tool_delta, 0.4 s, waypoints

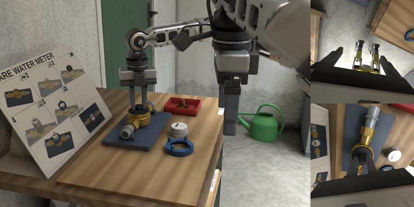R -58 423 1052, 0 100 0, 98 0 18, 23. L 124 254 585, 0 100 0, 10 0 99, 110. Base. Camera 526, 0 37 93, 100 1 0

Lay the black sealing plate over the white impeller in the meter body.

R500501509500500500477 L500500500 B500500500
